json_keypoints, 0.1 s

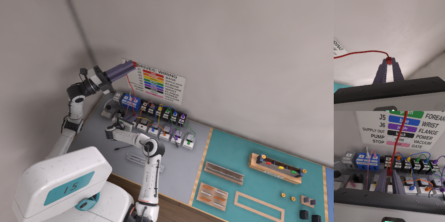R 600 86 175, 82 -8 -57, -9 -100 0, 17. L 583 23 685, 71 -67 21, -15 14 98, 17. Base. Camera 92 -298 1274, 49 15 -86, 34 -94 3
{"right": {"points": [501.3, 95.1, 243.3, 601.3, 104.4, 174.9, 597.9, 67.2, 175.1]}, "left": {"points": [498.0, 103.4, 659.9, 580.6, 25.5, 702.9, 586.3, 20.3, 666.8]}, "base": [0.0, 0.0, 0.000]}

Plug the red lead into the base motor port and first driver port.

{"right": {"points": [501.1, 95.1, 243.3, 600.3, 95.8, 175.0, 598.5, 75.9, 175.1]}, "left": {"points": [498.0, 103.4, 660.0, 581.9, 24.3, 694.7, 584.9, 21.5, 675.2]}, "base": [0.0, 0.2, 0.000]}
